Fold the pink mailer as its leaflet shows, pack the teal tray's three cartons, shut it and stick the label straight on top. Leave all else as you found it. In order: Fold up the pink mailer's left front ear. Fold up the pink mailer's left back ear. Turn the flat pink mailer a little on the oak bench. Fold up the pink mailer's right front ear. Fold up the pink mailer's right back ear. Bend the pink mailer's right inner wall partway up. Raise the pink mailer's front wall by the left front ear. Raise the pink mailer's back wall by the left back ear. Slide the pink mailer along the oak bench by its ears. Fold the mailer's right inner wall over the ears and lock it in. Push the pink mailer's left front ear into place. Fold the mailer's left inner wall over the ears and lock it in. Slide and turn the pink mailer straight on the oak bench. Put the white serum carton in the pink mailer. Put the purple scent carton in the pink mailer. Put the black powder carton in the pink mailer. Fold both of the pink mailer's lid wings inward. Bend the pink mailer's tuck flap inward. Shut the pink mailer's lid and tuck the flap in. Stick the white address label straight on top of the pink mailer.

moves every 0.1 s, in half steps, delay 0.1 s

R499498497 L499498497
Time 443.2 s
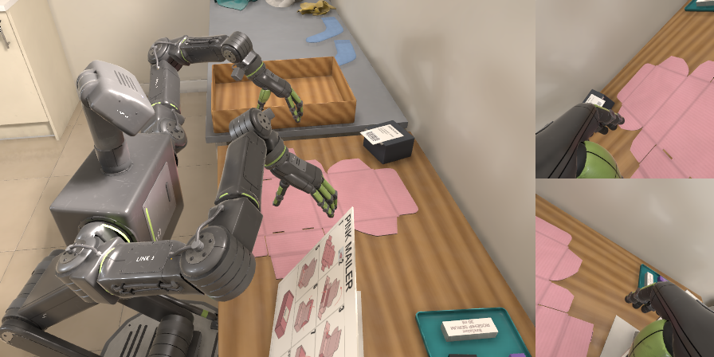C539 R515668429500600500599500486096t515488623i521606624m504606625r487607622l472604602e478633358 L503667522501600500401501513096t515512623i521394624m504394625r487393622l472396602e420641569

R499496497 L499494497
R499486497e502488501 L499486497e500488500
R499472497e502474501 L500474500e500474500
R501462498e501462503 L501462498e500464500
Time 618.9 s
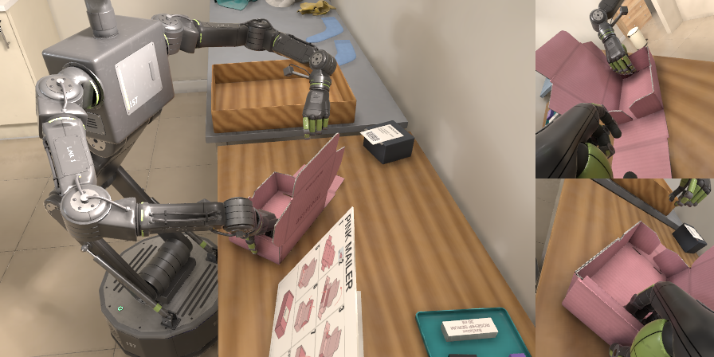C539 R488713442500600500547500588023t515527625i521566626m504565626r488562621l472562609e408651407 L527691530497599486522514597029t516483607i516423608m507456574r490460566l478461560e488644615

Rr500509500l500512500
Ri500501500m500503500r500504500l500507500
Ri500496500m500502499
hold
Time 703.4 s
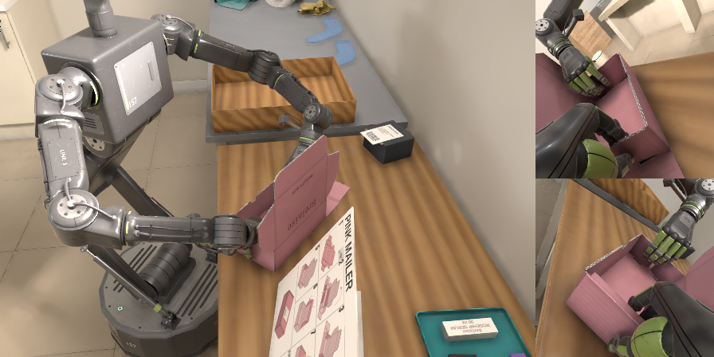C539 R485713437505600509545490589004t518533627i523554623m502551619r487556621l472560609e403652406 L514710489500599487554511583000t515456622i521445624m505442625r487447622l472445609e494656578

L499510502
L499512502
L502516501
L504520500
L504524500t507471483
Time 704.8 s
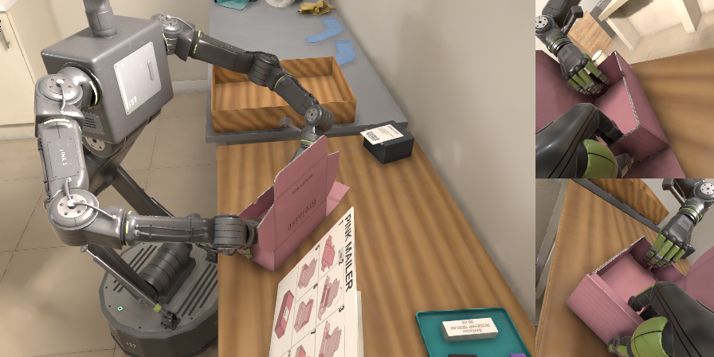C539 R485713437505600509545490589004t517533627i523554623m502551619r487556621l472560609e403652406 L515711488500599487554511583000t514455621i517444624m503442625r487446622l472444609e494657576

Rt503546477i498488495m502500502
R503500507t504547474i498482491m502494498
Rt504543476i498480491m501490496
R505498510493502503500m500490495
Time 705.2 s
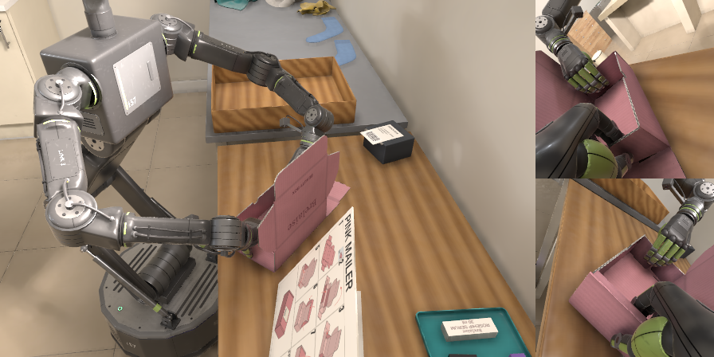C539 R484713436505600509545490589002t516539626i518557624m505556623r488555621l472558609e403652406 L515711488500599487555511583000t514455621i517444624m503441625r487445622l472444609e494657576

R504498509486506508500i503480491
R504500509483508508500
R503500507483508508500
R498500503i496482491m501491495
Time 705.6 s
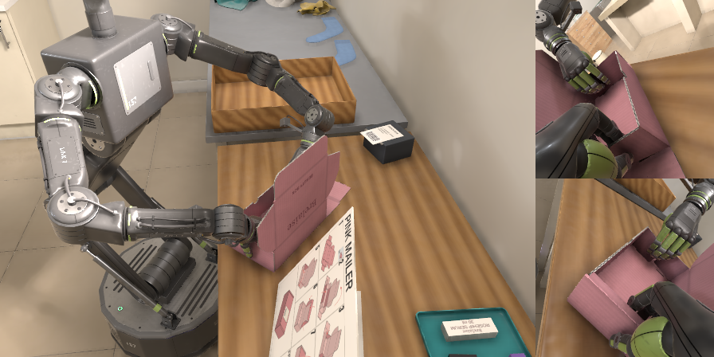C539 R485713436500600498549501587002t519538626i525557624m504554622r488555621l472558609e404650406 L515711488500599487554511583000t514455621i517444624m503441625r487445622l472444609e494657576

R494500498498502503500
R492500497
Rt502541477i498481491m501489494
R498500499
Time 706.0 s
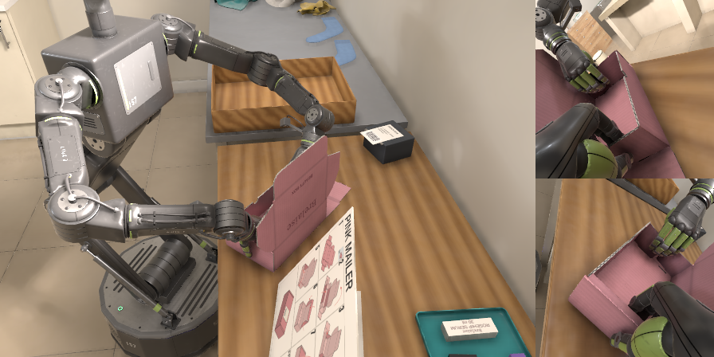C539 R484713436498600496550505586002t518540625i521558624m503556623r487555621l472558609e404649405 L515711488500599487554511583000t514455621i517444624m503441625r487445622l472445609e494657576

hold
Ri502479491
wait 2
L499522502
Rt504540478i501479490m502488493r500501500 L499526502
R496500495
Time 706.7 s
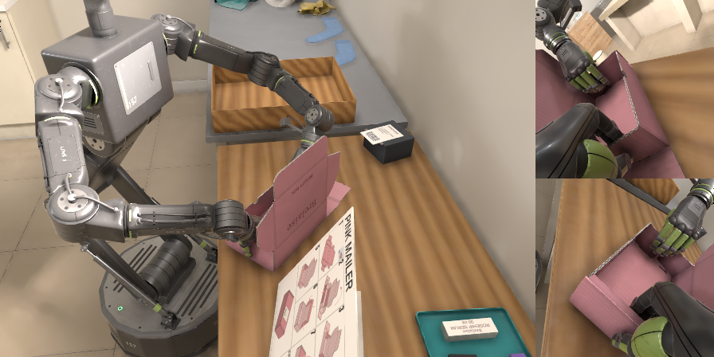C539 R484713436498600496550505586002t516540625i519558624m502556622r487555621l472558609e404649405 L515711488500599487554511583000t514455621i517444624m503441625r487445622l472445609e494657576

R493500493
R491500492t502539479i498481491r500499500
R491500492
hold
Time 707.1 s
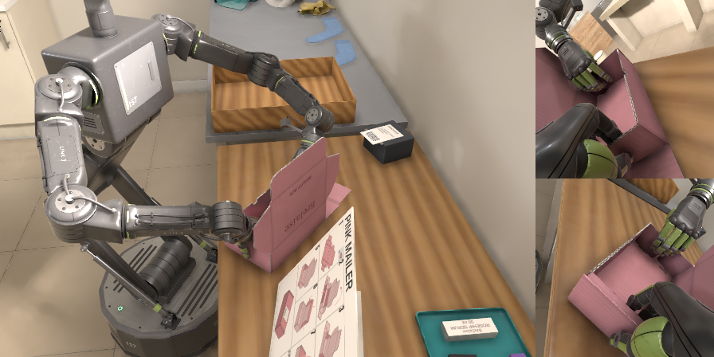C539 R483713435498600496551504586002t520539626i526558624m502555622r487555621l472558609e403649405 L515711488500599486554512583000t514454621i517444624m503441625r487446622l472445609e493657576

Rt498539479i492483492m503489494
hold
Rt497539479i494481491m502488493
Ri499478490m501485492r500501500
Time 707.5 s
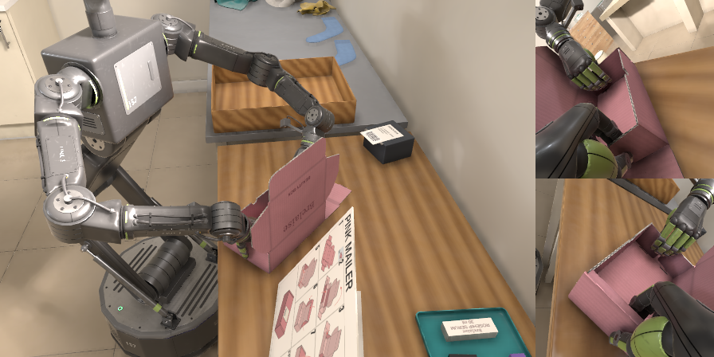C539 R483713435498600496550505586001t520541625i520559624m504556622r487555621l472558609e403649405 L515711488500599486554512583000t514454621i517444624m503441625r487446622l472445609e493657576

hold
Rt498537480m503487492 L498524506t505478488i503516493m501509496r501501499e499500497
L500512504504508500500t501492497i501505498m501503499r500501500
L499502502503514499500t500501500i499499500m500499500r500499500l500499500
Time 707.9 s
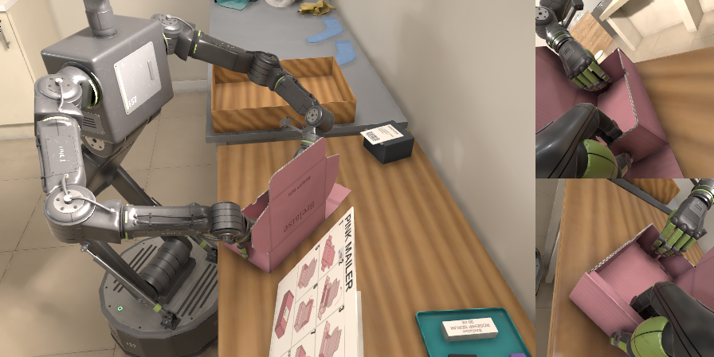C539 R483713435498600496550505586002t519541625i520559624m504556622r487556621l472558609e403649405 L515711488500599487555511583000t514454621i519443625m503441625r487446622l472445609e494656576

Rt497536481m499484491 L497500501503510499500t499503500i497498500m500497500r500496500l500496500
R496498500 L496496502t499504500i498497500m499496500r500495500l500495500
Rm498483490 L494472501500500500500
L496444500498498503500m500499500r500497500
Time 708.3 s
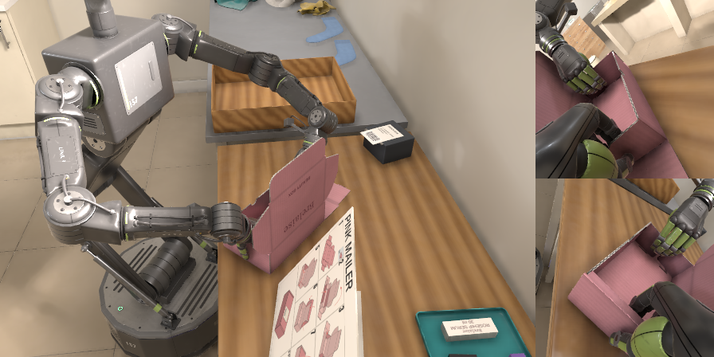C539 R483713434498600496550505586002t519540625i520558624m507556622r487556621l472558609e402649405 L515711487499599488559510580004t514458621i516439625m503437625r487442622l472440609e494655573

L495430497498496503500t500505501i502500500m501501500r500494500l500495500
L492430490498494503500t501506502
L479442470498488506500i502500500e507480493
L465462450498482511500t501504502i502499500r501500500e505486482
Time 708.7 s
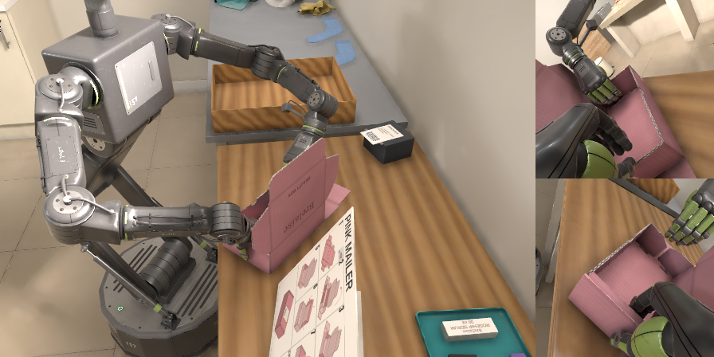C539 R482713434497600496550505586002t519540625i520558624m505556622r487556621l472558609e402649405 L514697485497599486556513582010t514463622i518439625m503438625r487436622l473435609e496651575

L461478445499480509500t500504501
L468488454498482506500t500503501i502499500
L481494474500490504500t500502501
hold
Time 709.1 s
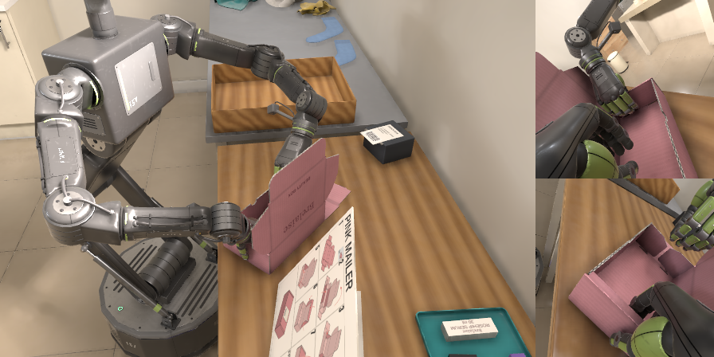C539 R482713434497600496550505586002t519540625i520558624m505556622r487556621l472558609e402649405 L506693474493599485543517589014t514467624i520438625m503438625r488437622l472435609e496649572

Lt501501500
hold
Rm500485491 L496500500t500495500i500503501m501505500r500506499l500506500
L489512484497496501500t500495500
Rm501486492 L479524466497492501500i500505500m500505500r500506500l500506500
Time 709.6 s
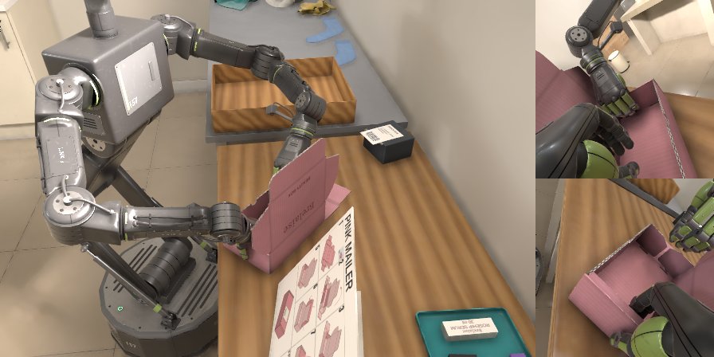C539 R482713434497600496550505586002t518540625i520558624m504555621r487556621l472558609e402649405 L506693473492599485543517589014t515467624i521438625m504439625r488438622l472436610e496649571

Rt499538480m504489494 L472534454497488501500t500495500i500507500m500505500r500505500l500506500
L470542450494486501500i500506500m500505500r500505500l500506500
Rm501486492 L479552463496490500500t500496500i500506500m500505500r500505500
L487560480497494501500t500497500m500502500e485526479
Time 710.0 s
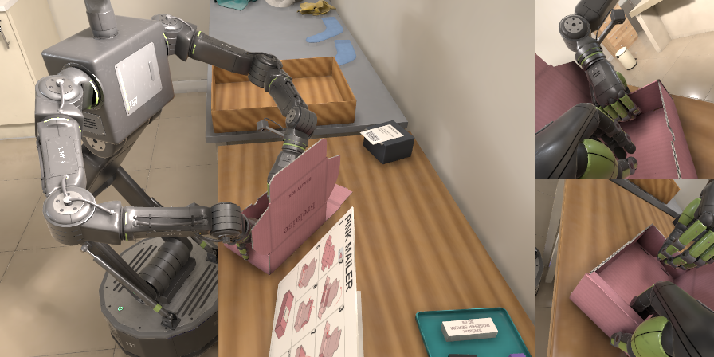C539 R483713434497600496550505586002t518540625i520558624m504556622r487556621l472558609e402649405 L501700464492598482535520591001t515461624i521445626m504446626r488446622l472445610e494654565

L493560493t501489496i500508497m500503498
L497554501t503475489i499515493m500507496
L499542502t504472486i498517492m501508496
L501532503t503482492i498512495m501505498
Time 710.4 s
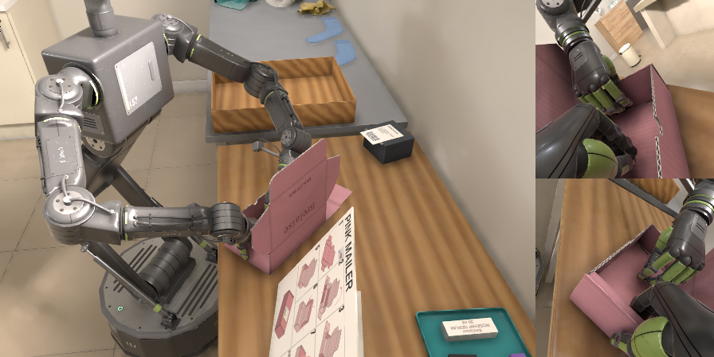C539 R482713434497600496550505586002t518540625i520558624m504555621r487556621l472558609e402649405 L499714461492598481533520592000t515456623i522449626m504450624r488449622l472447610e490660562

L498528503t502493498i497507498m500502500
L498532503t501493497i497508497
L498534503t503479489i497518492m500506497
R501500498500500500500 L501500498500500500500t506467479i497525487m501510495
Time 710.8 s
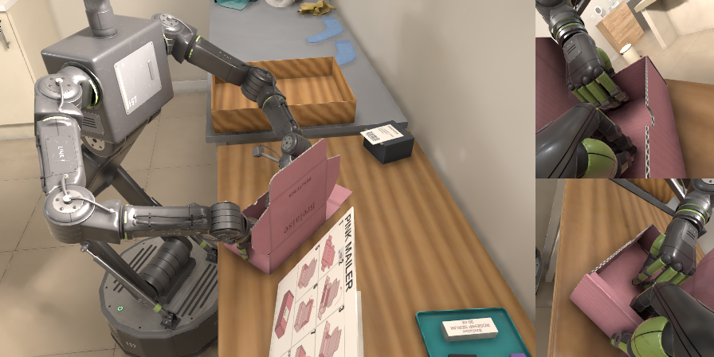C539 R482713434498600496551505586002t518540625i520558624m504555622r487556621l472558609e402649405 L499716460492598479533522592000t515453622i521447626m504450624r488449622l472447610e489662561

Lt506467480
Lt506470482i496518490m501509495
Lt507469481i497519490m501510495
L497500505t507471482i497519490
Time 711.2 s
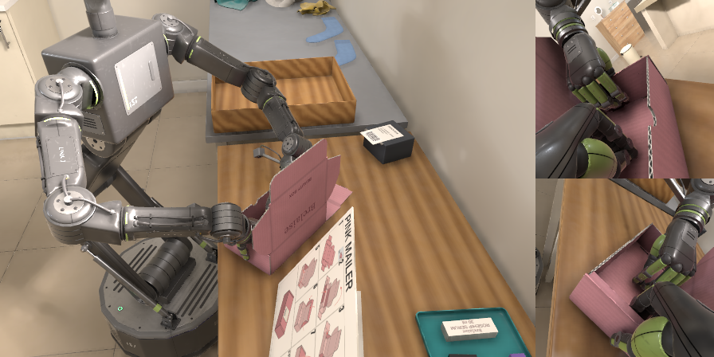C539 R483713434497600496551505586002t518540625i520558624m504556622r487556621l472558609e402649405 L500716460492598479533522592000t513450621i522452625m504450624r488449622l472447610e489662560

Lt507472483i498519490m501510495
Lt506475484i498517491m500509495
Lt504481489i498514494m500507497
Lt503488493i500509497m501505499
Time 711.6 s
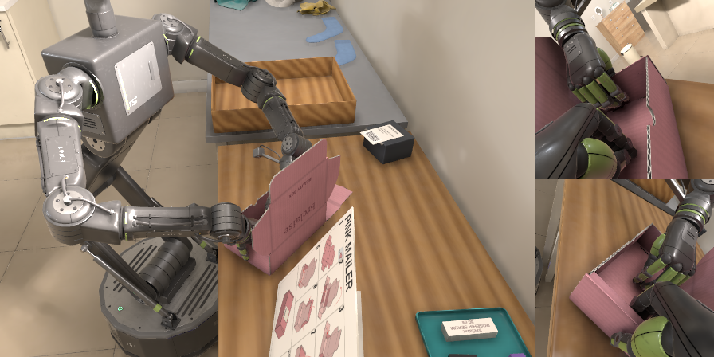C539 R483713434498600496551505586002t518540625i520558624m504555622r487556621l472558609e402649405 L500716460492598479533522592000t513450621i521451625m503450624r488449622l472447610e489662561

Lt503495496i501505498m501502500
Lt501503500i501501500m501500501
Lt500505500i500498500m500499501
L500502504
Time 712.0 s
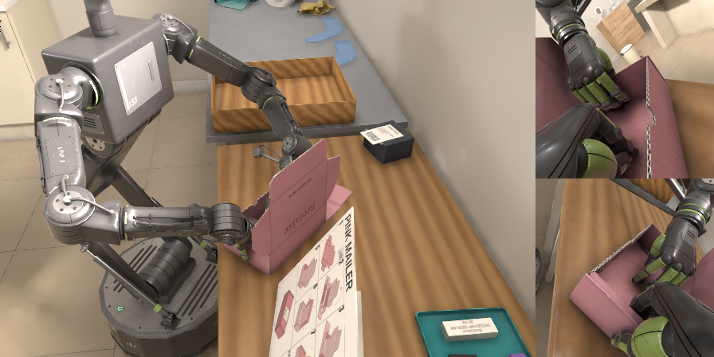C539 R483713434497600496551505586002t518540625i520558624m504555622r487556621l472558609e402649405 L500716460492597479533522592000t513453621i523452625m503450625r488449622l472447610e489662561

L498506506
L498510506t500501500
L500514507t500501500i501497501
R497500501 L500518507
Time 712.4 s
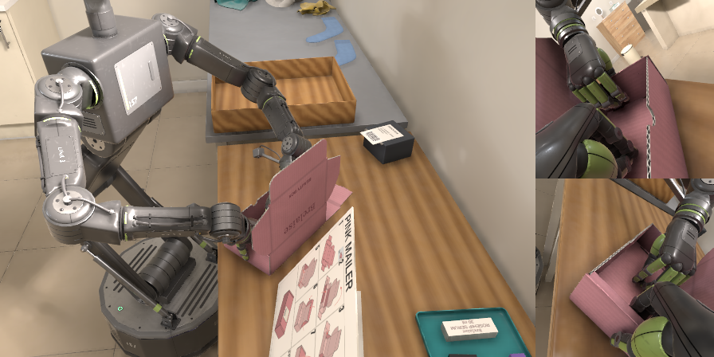C539 R483713434498600496551505586002t518540625i520558624m504556622r487556621l472558609e402649405 L500716460493597479533523592000t513456621i523452625m503450624r488449622l472447610e489663561

R495500497 L502522508
R493500493 Lt501487495i500505498m500502500
R489500491 L501522510t504474487i497514493m501506498
R488500490 Lt506467481i497517490m501509496
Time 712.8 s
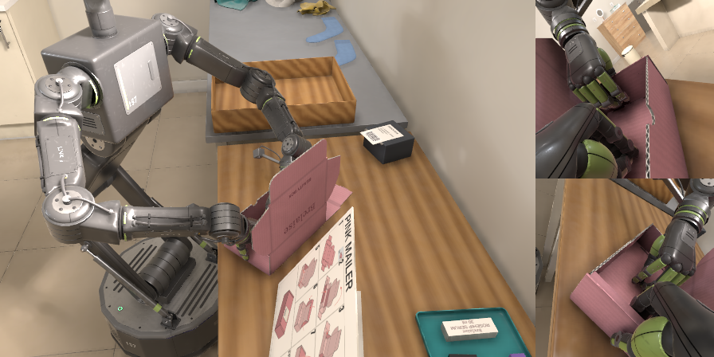C539 R482713433498600496551505586002t518541625i520559624m503556622r487556621l472558609e402649405 L500717460492597478533524592000t513454620i524452625m503450623r488449622l472447610e488663560

Rt499536481m501486492 Li498517491
Lt509470482i502517490
Ri500477489m503487493 Li501518490
Rm504489494
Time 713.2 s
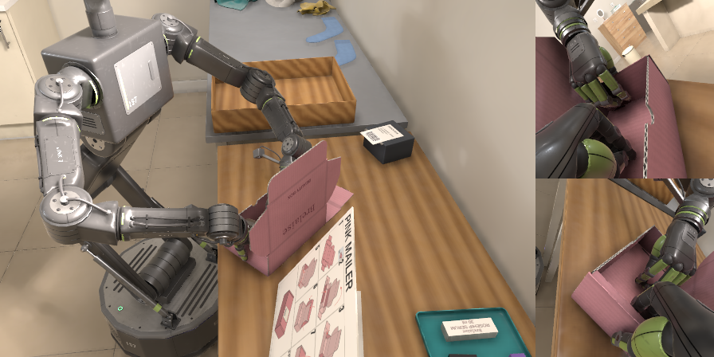C539 R481713433498600496550504586001t517541625i519559624m501556622r487556621l472558609e401649404 L500717459492597477532524592000t511449619i519453624m501449624r488449622l472447610e488663560

Lm503511495
R494500494i499478490m502486492 Lt507475485i500517492m503510496
R494502494 L500524512t505482490i500512495m503508498
R494506494496500502500i500476489m502486493 L503526514t504490494i502508497m503506498
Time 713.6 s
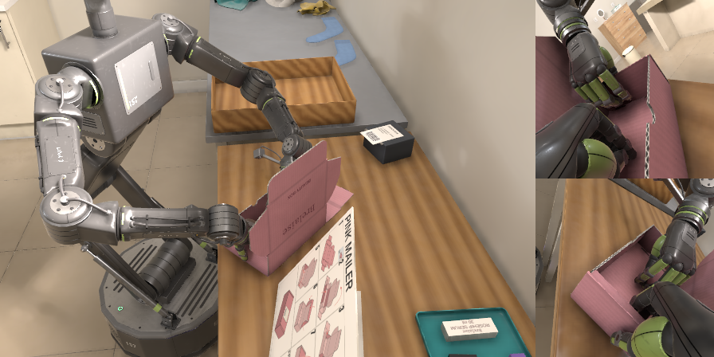C539 R481713433498600496551504586001t518541625i519560624m503557622r487556621l472558609e401649404 L500717459492597477532524592000t511448619i520453624m501448624r488449622l472447610e488663560

R496510491493500503500i504475488m503487493 L503526514t503497498i504503499m502504500
R495512490492500505500 Lt502506501i504498501m501503501
R492516490492500505500t498535481i499478490 Lt499507501i500496501
R490520489492502505500 Li500496501
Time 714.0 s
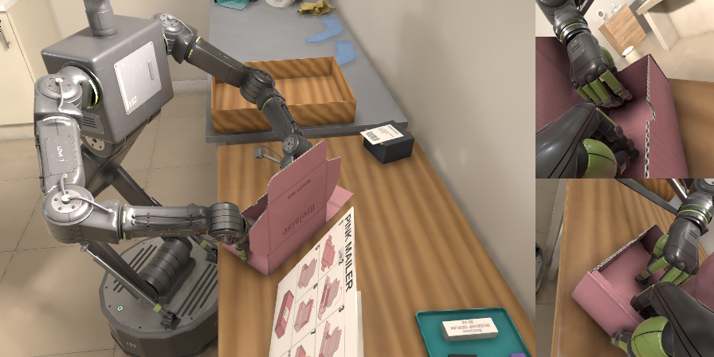C539 R482713433497600494550507586001t518541625i520560624m502556622r487556621l472558609e402649404 L500717460492597477533524591000t513450620i524453625m503447625r488449622l472447610e488663560

R490522489494502506500i501476489m502486493
Rt504542475i504481493m502493499 Li502496501
hold
hold
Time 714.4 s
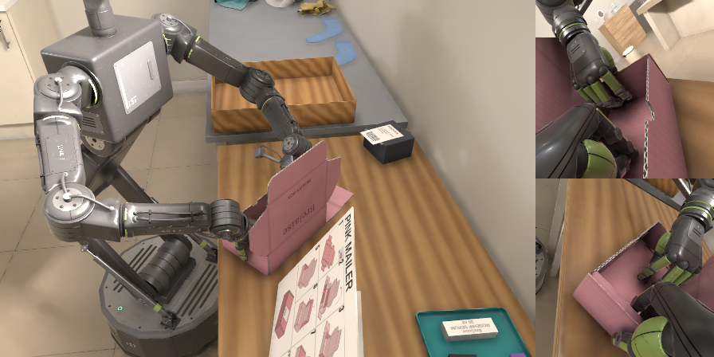C539 R481713433496600491550510586001t517542625i520560624m501556621r487556621l472558609e403648405 L500716460493597477533524591000t511454620i523454624m502446626r488449622l472447610e488664560

Ri500479491r501495498
hold
hold
R493518496 L497514508507502500500
R496516500 L492498505509504501500m501504500
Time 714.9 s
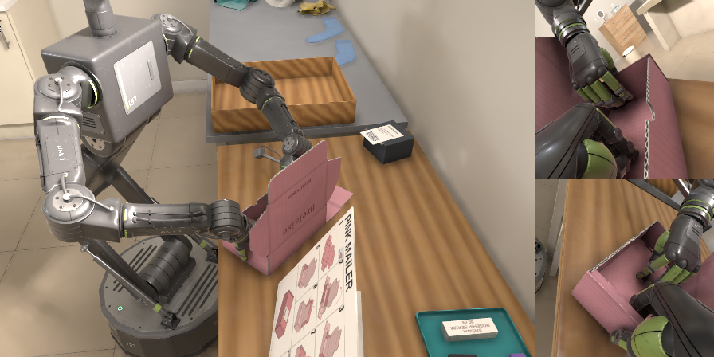C539 R482713432496600491551510586001t519543625i522561625m504558623r488556621l472558609e403648405 L500716460493597477533524591000t511454620i523454624m503447625r488449622l472447610e488664560

L490478501506506502500
L492456497
L497428498e521458504
L496414500503502499500
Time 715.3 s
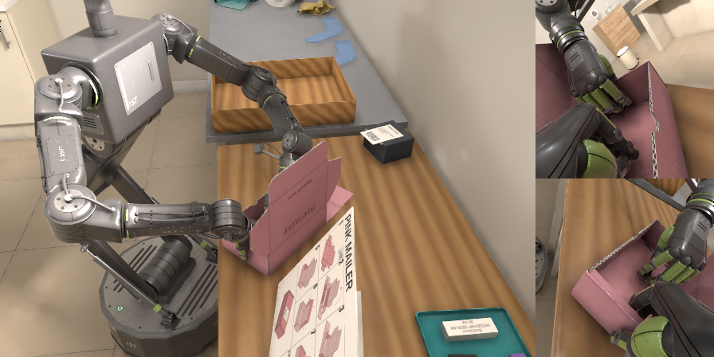C539 R482713432495599491551510586001t520543625i522561625m504558623r488555621l472558609e403648405 L499712460492598480535521591000t511455620i523454624m503448626r488449622l472447610e490661560

L484412495505504496500
L466426486506508490500t500502500
L442452473511514483500
L422482463515520476500
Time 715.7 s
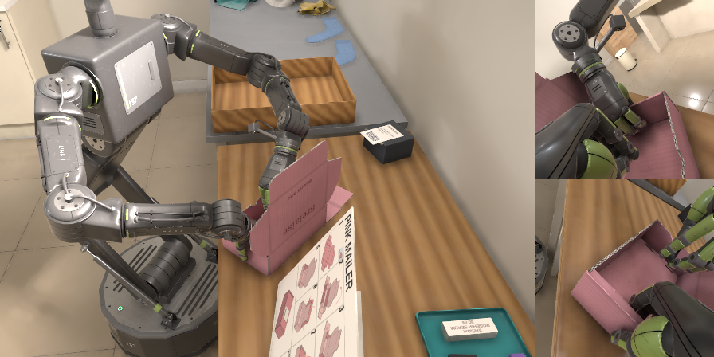C539 R482713432495599491551511586001t520543625i522561625m504558623r488555621l472558609e403648405 L496694458495598483539517590000t511455620i523454624m503448626r488449622l472447610e494650560

L414498460516522475500
L416502461516522475500e482462427
L427500466514518478500
L441500474511514483500
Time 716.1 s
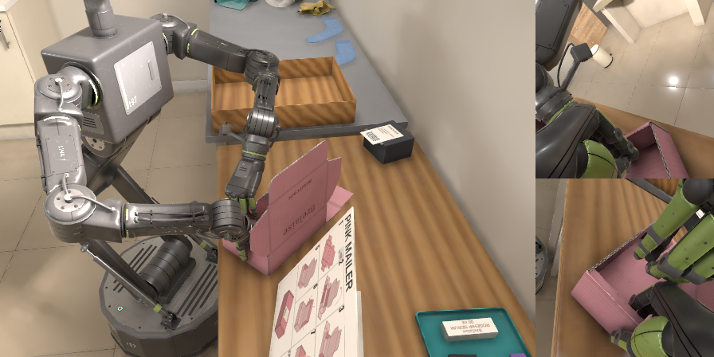C539 R482713432495599491551510586001t520543625i522561625m504558623r488555621l472558609e403648405 L479693450512599494554498584000t511456620i523454624m503449626r488450621l472447610e492642546

L466500486505508492500
L490498496
L501500503500500500500
hold
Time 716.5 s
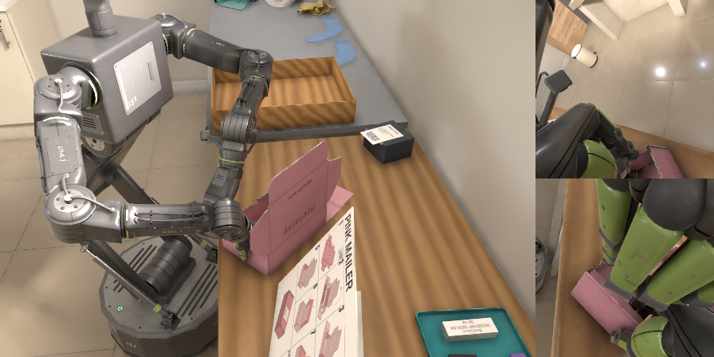C539 R482713432495599491551510586001t520543625i522561625m504558623r488555621l472558609e403648405 L471693446520598498559489580000t511456620i523454624m503449626r488449622l473447609e489638539

hold
L499498502
L501504498
L504516490
L504522490
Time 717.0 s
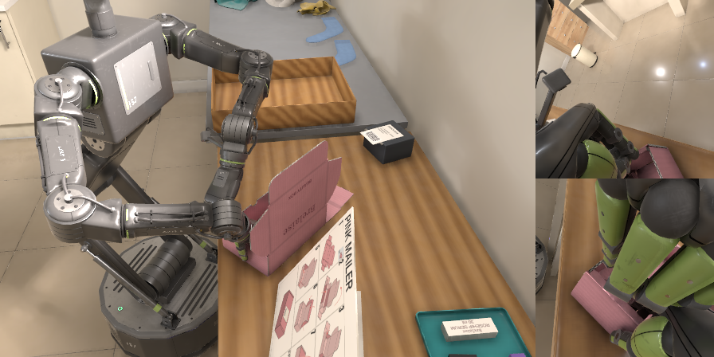C539 R482713432495599491551510586001t520543625i522561625m504558623r488555621l472558609e403648405 L471694446520598498559490580000t511456620i523454624m503449626r488449622l473447609e489639538

L500518496
L500514500498500499500
L500514500
L502512501
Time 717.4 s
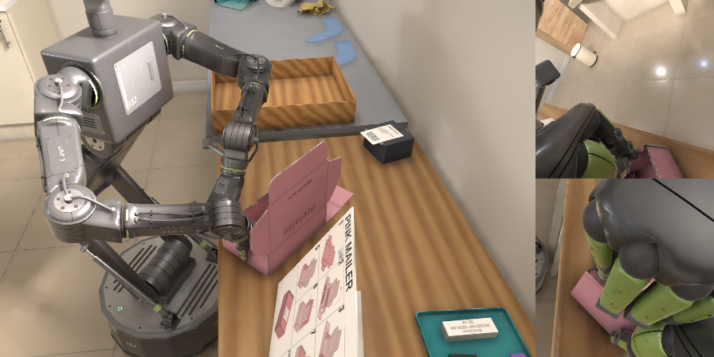C539 R482713432495599491551510586001t520543625i522561625m504558623r488555621l472558609e403648405 L471698444520598497559490580000t511456620i523454624m503449626r488449622l473448609e487641537

hold
hold
R492516497 L503514502
R489516495 L503518502
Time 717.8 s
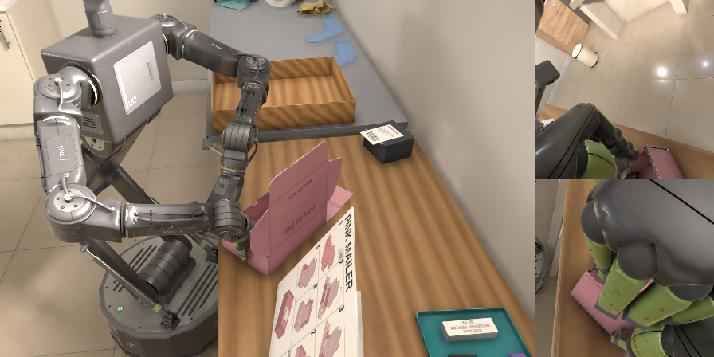C539 R482713432495600491551510586001t520543625i522561625m504558623r488555621l472558609e403648405 L471698444520598497559491580000t511456620i523455624m503449626r488449622l473448609e487642537

R488516493 L503520502m500502499l499499500
R486516491 L505524503
R486516491t502540475m501490496 L505528503
L505530503i503492503
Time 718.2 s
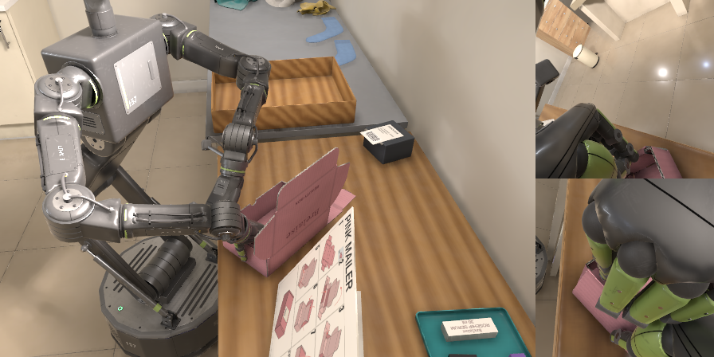C539 R481713432496600491551510586001t520544625i522562625m504558624r488555621l472558609e402648405 L471698444520598496559491580000t511457620i522457623m503450625r488449622l473448609e487642537

L507532504
Rt501539476i497477491 L508536505
R489516495 Li503490504m501500500
hold
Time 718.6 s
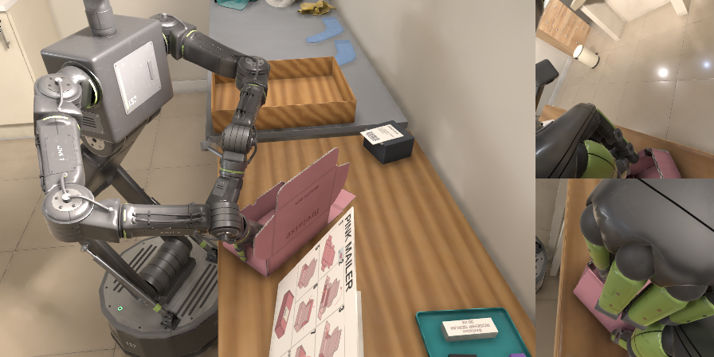C539 R481713432496600491551510586001t519544624i518562625m504559624r488556621l472558609e402648405 L470698443520598496559491580000t511457620i522459622m503451625r488449622l474449609e487643536

Li504489504
Rt503537477i504476490m501488495r501494498 Lt501500500m500501499
hold
hold
R495514497 L511524509t500501500
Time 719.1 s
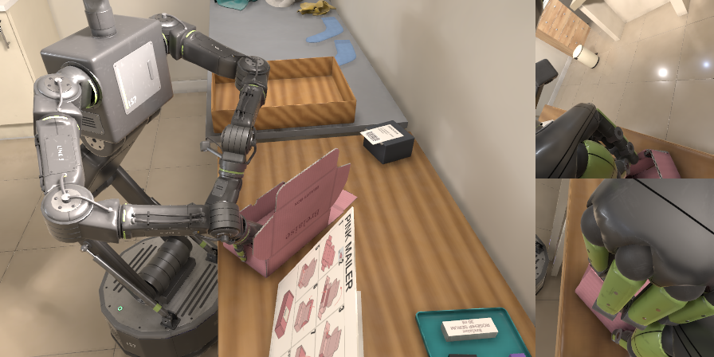C539 R481714432496600491550510586001t519545624i518563625m503559624r488556622l472558609e402648405 L470699443520598496559491580000t510457620i521460622m504449626r488449622l474448609e486643536

R497514498 L511514509502502497500i505488505
R496512500 L508506510500504496500
R497512501 L505498510498504496500
L502494508494506491500e509492513
